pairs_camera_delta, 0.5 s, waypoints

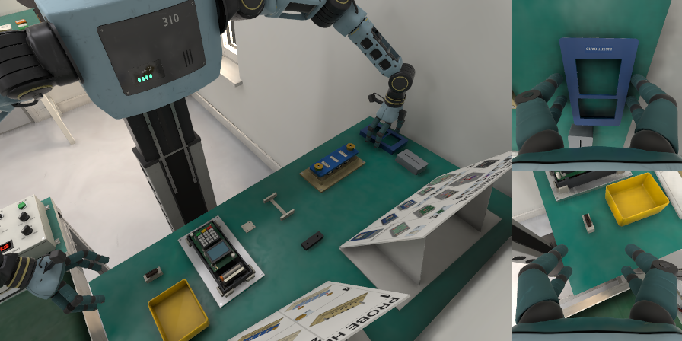R -365 258 700, 69 37 62, 24 70 -67, 78, tips 19 -47 131, 19 47 131, -19 47 131, -19 -47 131. L 447 -126 1069, 5 68 73, 80 -46 38, 93, tips 19 55 131, 19 -54 131, -19 -55 131, -19 54 131. Base. Camera 741, -6 -68 -73

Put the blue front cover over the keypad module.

R: position x=+0 y=+0 z=-1 grip=+1 thumb thumb_x=+0 thumb_y=+0 thumb_z=+0 index index_x=+0 index_y=+0 index_z=+0 middle middle_x=+0 middle_y=+0 middle_z=+0 ring ring_x=+0 ring_y=+0 ring_z=+0 | L: position x=+0 y=+2 z=+2 rotation rx=+0.3 ry=+0.8 rz=-0.1 grip=-10 thumb thumb_x=+0 thumb_y=-5 thumb_z=+0 index index_x=+0 index_y=+4 index_z=+0 middle middle_x=+0 middle_y=+5 middle_z=+0 ring ring_x=+0 ring_y=-5 ring_z=+0 | base forward=+1 left=+0 turn_left=+0.0
